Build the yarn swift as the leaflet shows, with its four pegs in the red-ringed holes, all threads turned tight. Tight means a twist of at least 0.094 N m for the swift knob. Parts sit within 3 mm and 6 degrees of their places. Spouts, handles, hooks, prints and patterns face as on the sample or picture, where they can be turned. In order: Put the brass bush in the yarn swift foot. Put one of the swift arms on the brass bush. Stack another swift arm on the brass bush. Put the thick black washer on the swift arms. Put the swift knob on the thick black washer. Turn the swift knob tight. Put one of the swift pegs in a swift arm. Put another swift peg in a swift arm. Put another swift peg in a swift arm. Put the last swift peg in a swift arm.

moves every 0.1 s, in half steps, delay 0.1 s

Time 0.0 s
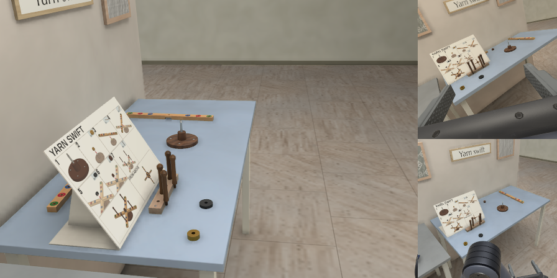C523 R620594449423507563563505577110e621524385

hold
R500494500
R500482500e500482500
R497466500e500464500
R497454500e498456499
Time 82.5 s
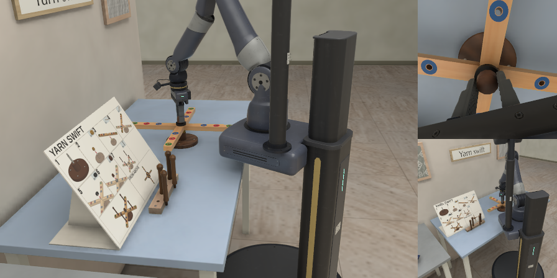C523 R466642632500600500483499598031e504512608

R503500500500570500500
R503500500500538500500
R503500500500512500500
hold
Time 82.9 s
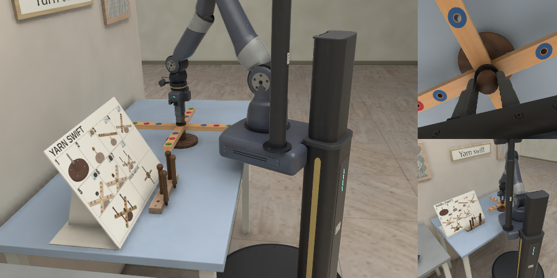C523 R466642632500600501533500594031e504512608

hold
R503500500500474500511
R503500500500444500500
R503498500500418500500
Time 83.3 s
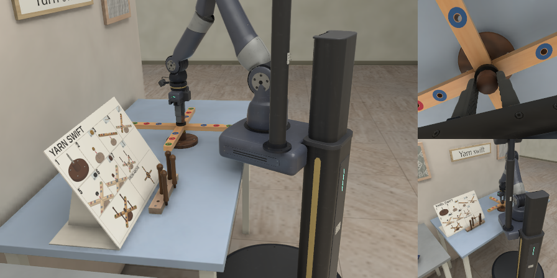C523 R466642632500600501526499597032e504512608

R502498501500400500500
R500498500500394500500
R500500500500394500500
R500500500500392500500
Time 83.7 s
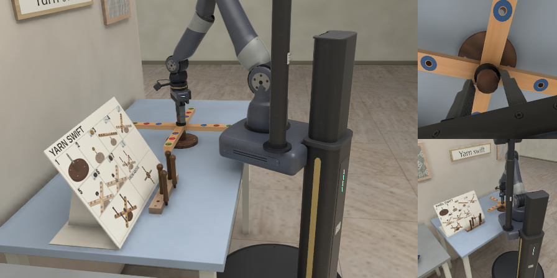C523 R466642632500600500458500591042e504512608

R502498501500392500500
R502498501500394500500
R503498500500392500500
R501500498500392500500
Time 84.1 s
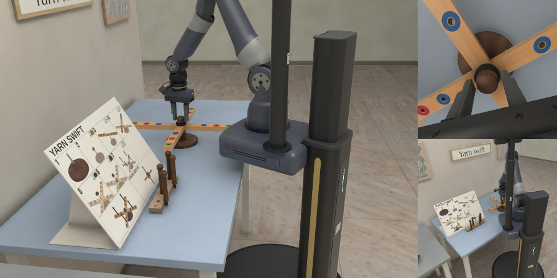C523 R466642632500600500405500532042e504512608

R501500498500394500500
R502500501500392500500
R502498501500394500500
R502498501500394500500
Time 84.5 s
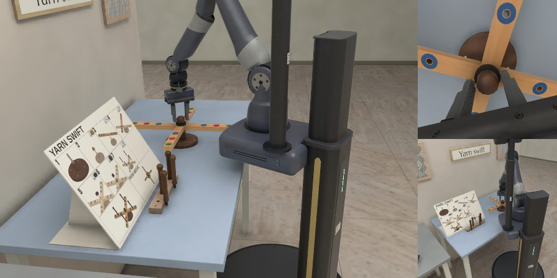C523 R466642632500600500412500453042e504512609

R501498498500394500500
R501500498500394500500
R503500500500390500500
R502500501500392500500
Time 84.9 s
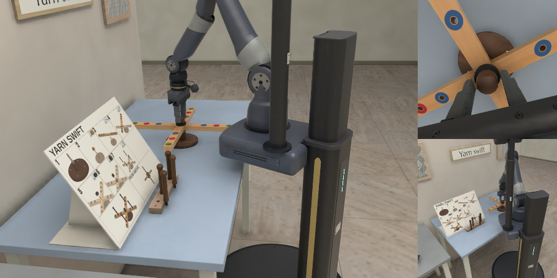C523 R466642632500600500473500404042e504512609

R502498501500392500500
R502498501500392500500
R503500500502392501500
R501500498502392501500
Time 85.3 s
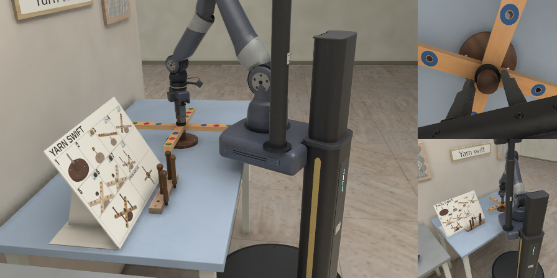C523 R466642632500600500551500414042e504512609

R501498498500392500500
R502498501501392498500
R502500501500392500500
R501500498500392500500
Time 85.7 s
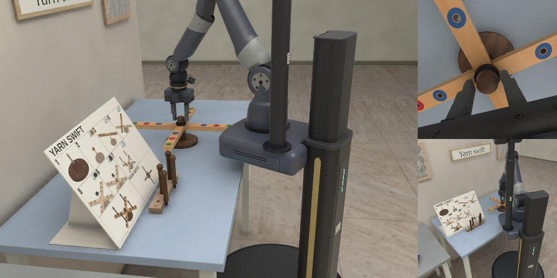C523 R466642632500600500597500478042e504512609

R503498500500394500500
R503498500500412500500
R502500501500436500482
R500500500500488500500
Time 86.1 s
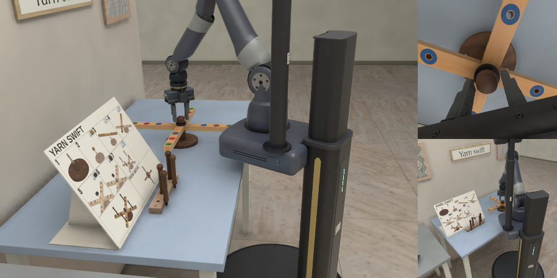C523 R466642632500600500586500550042e504512609

R500498500500542500500
R503498500500578500500
R503498500502600501500
R503498500502606501492
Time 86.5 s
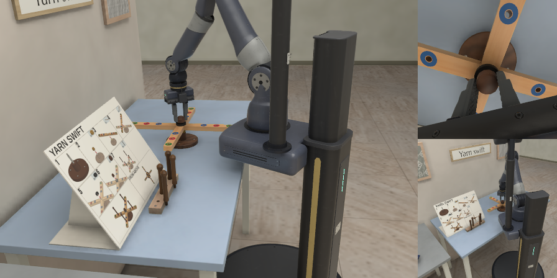C523 R466642632500600500594500533031e504512609

R503498500499608502500
R503498500499608502500
R503498500500608500500
R503498500500606500500
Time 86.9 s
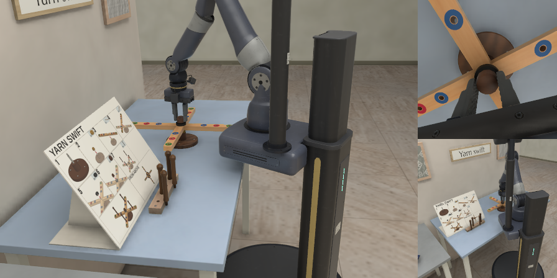C523 R466642632500600500589500454031e504512609

R503498500500606500500
R503498500500610500500
R503498500502608501500
R503498500502606501500
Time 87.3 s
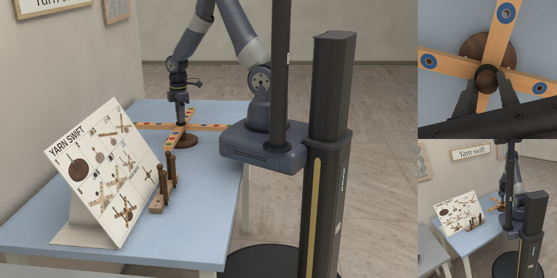C523 R466642632500600500528500404031e504512609

R503498500500608500500
R503498500500608500500
R503498500502608501500
R503498500500608500500
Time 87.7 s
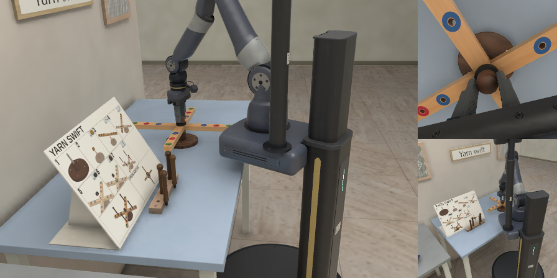C523 R466642632500600500450500414031e504512609

R503498500500608500500
R503498500500608500500
R503498500500606500500
R503498500500608500500
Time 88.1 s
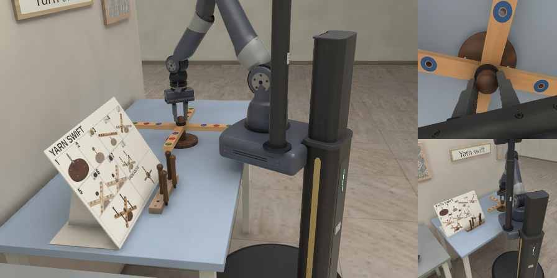C523 R466642632500600500403500477031e504512609

R503498500500606500500
R503498500500606500500
R503498500500608500500
R503498500500608500500
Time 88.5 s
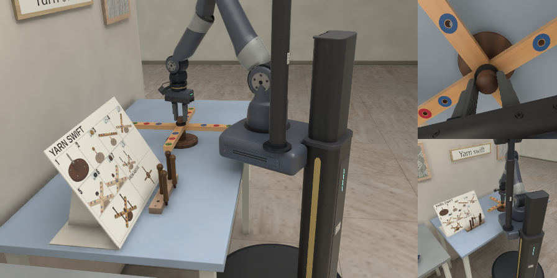C523 R466642632500600500416500555031e504512609

R503498500500608500500
R503498500500608500500
R503498500500604500500
R503498500500590500500
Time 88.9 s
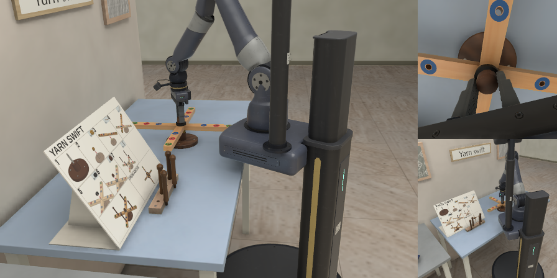C523 R466642632500600500482500598031e504512609

R503498500500570500500
R503498500500538500500
R503498500500512500500
hold
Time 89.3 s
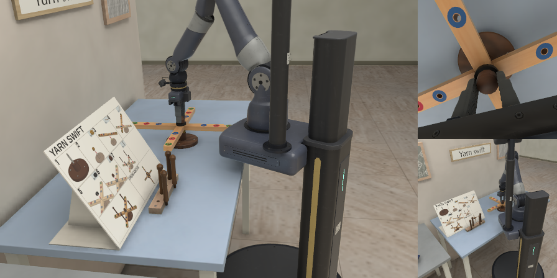C523 R466642632500600500533500594031e504512609

hold
R503498500500472500510
R503498500500442500500
R502498501500420500500
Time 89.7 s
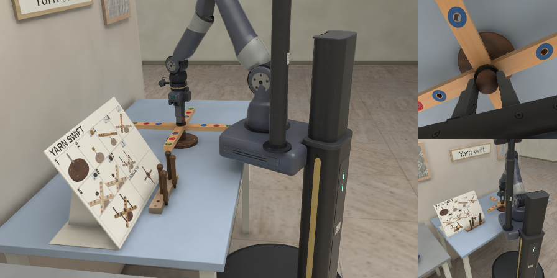C523 R466642632500600500526500597034e504512609

R500500500500404500500
R500500500500394500500
R503498500500392500500
R503498500500394500500
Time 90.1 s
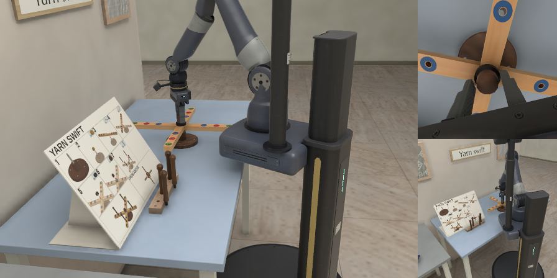C523 R466642632500600500458500591041e504512609

R502500501500394500500
R500500500500394500500
R500498500500394500500
R503498500500392500500
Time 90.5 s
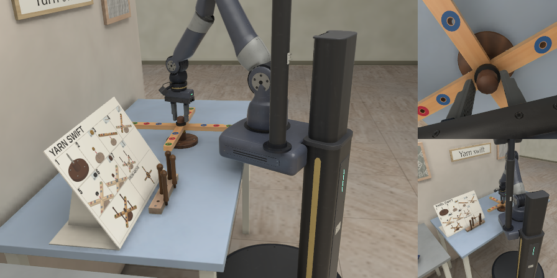C523 R466642632500600500405500532041e504512609

R503500500500392500500
R502500501500392500500
R500498500500394500500
R501498498500392500500
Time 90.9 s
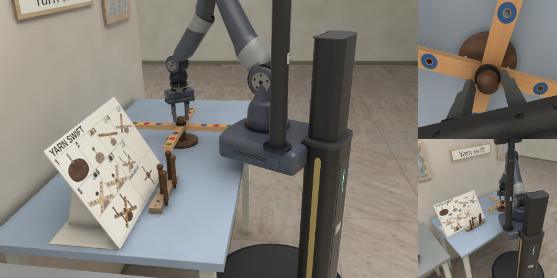C523 R466642632500600500412500453041e504512609

R503500500500392500500
R502500501500394500500
R502498501500394500500
R501498498500394500500
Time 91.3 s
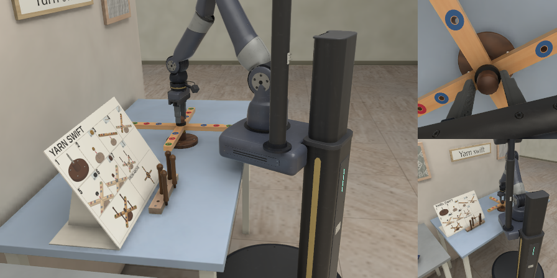C523 R466642632500600500473500404041e504512609

R501500498500392500500
R502500501500394500500
R502498501500394500500
R503498500502394501500
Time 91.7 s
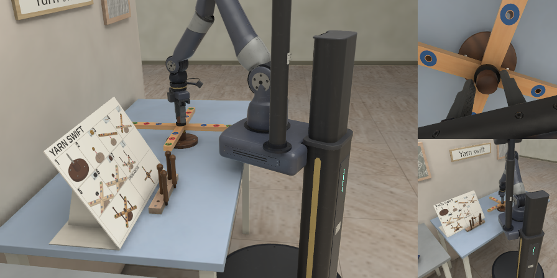C523 R466642632500600500551500414041e504512609

R501500498502392501500
R501500498500392500500
R502498501500394500500
R502498501500392500500
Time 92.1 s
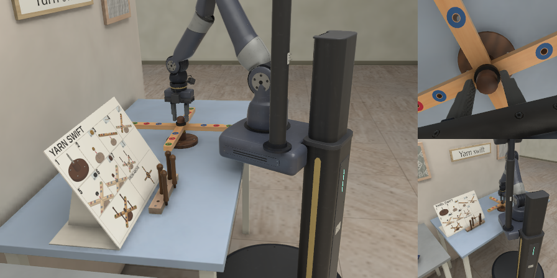C523 R466642632500600500597500478041e504512609

R503500500500396500500
R501500498502410501500
R503498500502436501483
R502498501500488500500
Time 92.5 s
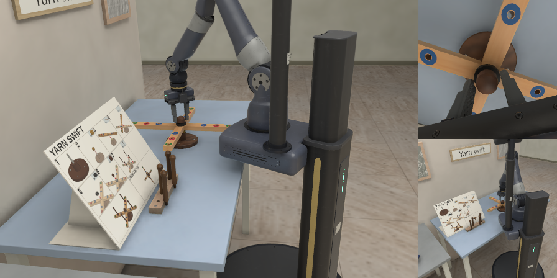C523 R466642632500600500586500551041e504512609

R502500501500542500500
R502500501500578500500
R502500501500600500500
R502500501500606500492
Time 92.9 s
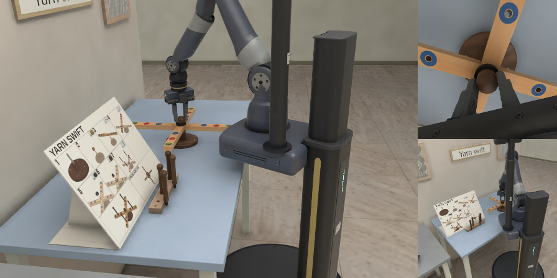C523 R466642632500600500595500533031e504512609

R502500501500608500500
R502500501500608500500
R502500501500608500500
R502500501500608500500
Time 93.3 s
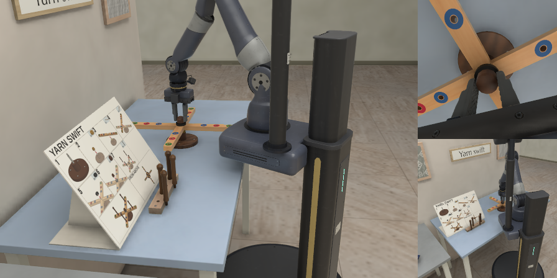C523 R466642632500600500584500445031e504512609

R503500500500606500500
R503500500500608500500
R503500500500606500500
R503500500500610500500
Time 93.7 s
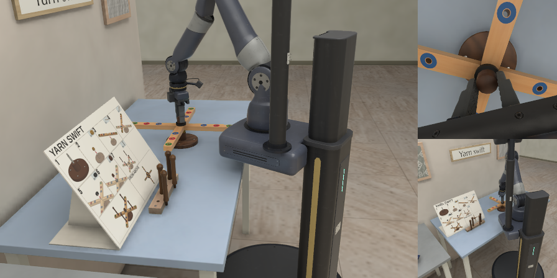C523 R466642632500600500529500404031e504512609

R503500500500610500500
R503500500500606500500
R503500500500608500500
R503500500500608500500
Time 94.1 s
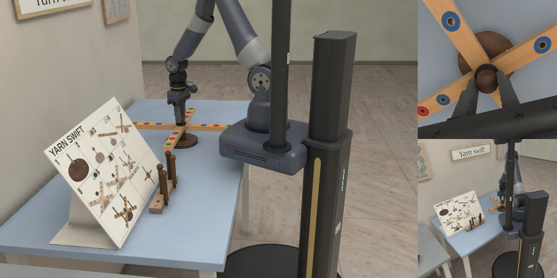C523 R466642632500600500450500414031e504512609

R503500500500608500500
R503500500500606500500
R503500500500606500500
R503500500500606500500
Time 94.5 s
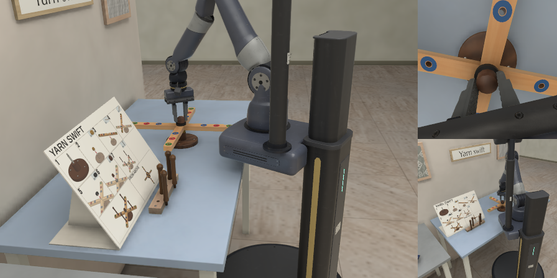C523 R466642632500600500403500477031e504512609

R501500498500608500500
R501500498500608500500
R501500498500606500500
R501500498500606500500
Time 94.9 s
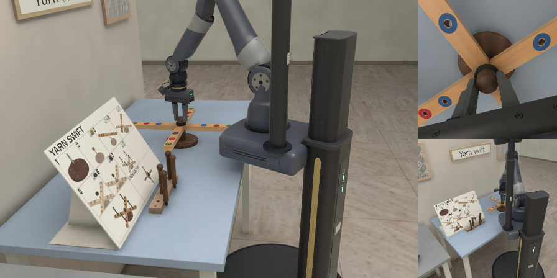C523 R466642632500600500416500555031e504512609

R501500498500608500500
R501500498500608500500
R500500500500606500500
R500500500500588500500
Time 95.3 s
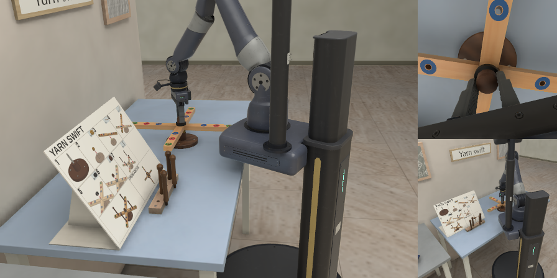C523 R466642632500600500482500598031e504512609

R500500500500568500500
R500500500500540500500
R502500501500518500500
R503500500
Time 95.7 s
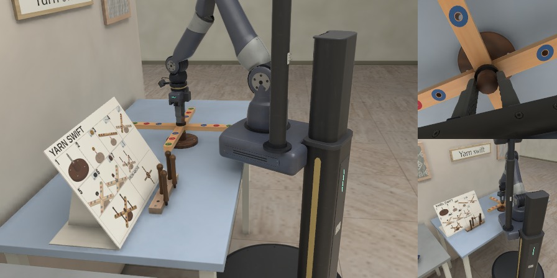C523 R466642632500600500530500595031e504512609

hold
R503500500500506500514
hold
hold
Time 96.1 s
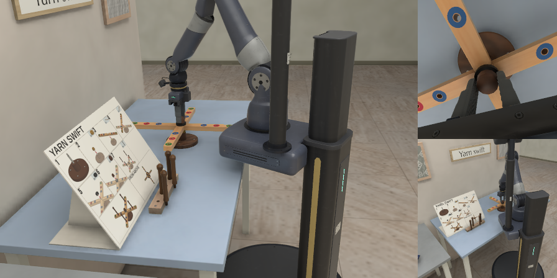C523 R466642632500600500532500595036e504512609

hold
R500498500500496500500
R500498500500480500500
R502498501500460500500
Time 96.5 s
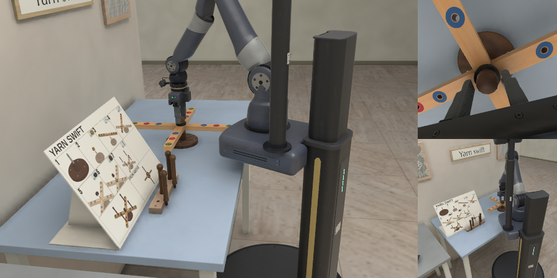C523 R466642632500600500532500595045e504512609

R503500500500440500500
R503500500500424500500
R503500500500420500500
R500498500499422502500
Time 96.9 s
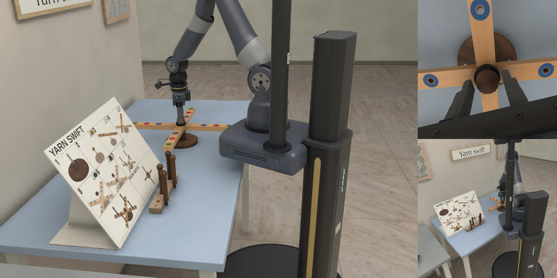C523 R466642632500600500490500600045e504512609

R500498500499434502500
R502496501500450500500
R503488500500472500500
R501474498500490500490
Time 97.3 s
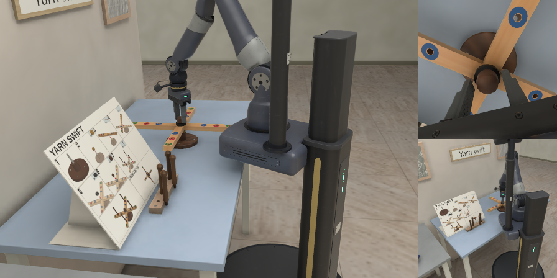C523 R466642632500600500444500583045e504512609

R501456496
R501442490499496502500
R499442470496486505500
R495448446492478509500
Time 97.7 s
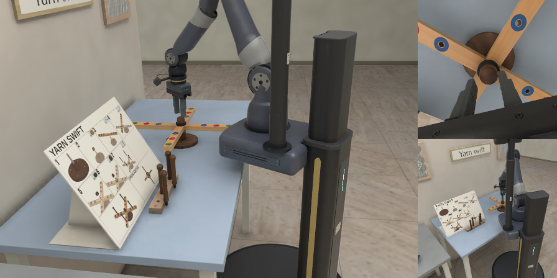C523 R466633631500600500439500579035e510508605

R493458431491472511500
R492468423488468511500
R492478420487468510500
R493484421487468510500
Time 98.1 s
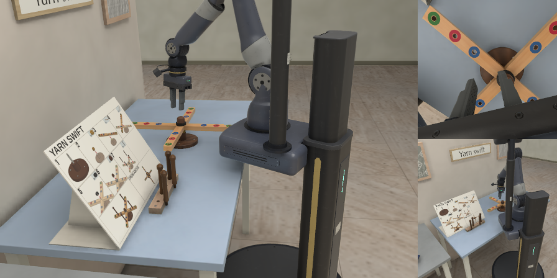C523 R464624617493599493424499565035e518503597

R493488421487468510500
R495492420486468507500
R494496417485468506500
R496498415484468507500
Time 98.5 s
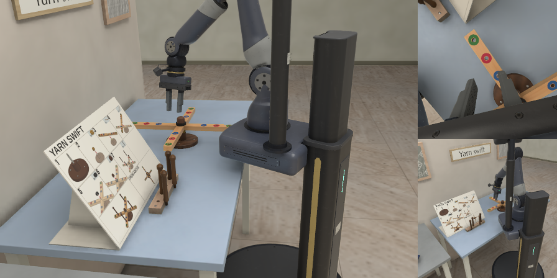C523 R463621599490598481411499545035e521501592

R496502415483468504500
R497506414483468504500
R497512411483468504500
R498518409483468501500
